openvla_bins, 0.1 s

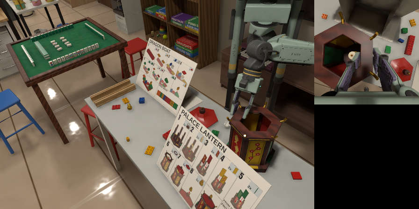R 328 30 951, -17 93 34, -78 -33 52, 33. Base. Camera 891, -11 -75 -65

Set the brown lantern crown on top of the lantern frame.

128 130 130 128 128 128 1 128 128 128
